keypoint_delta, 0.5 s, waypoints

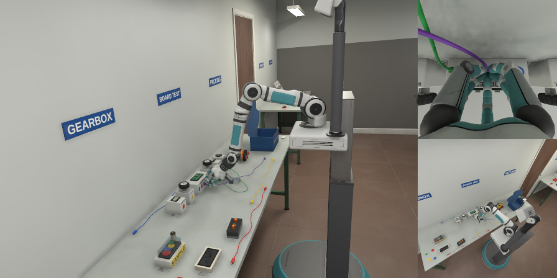R -65 796 1754, -65 71 25, -75 -57 -34, 5, tips 0 -13 146, 14 -2 146, 7 8 144, -5 7 143, -7 -4 144. Base. Camera 843, -2 28 96, 100 8 0

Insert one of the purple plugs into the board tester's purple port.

R487497506494496498501501502t500511494i483503490m490489491r507490492l512506492 B500500500
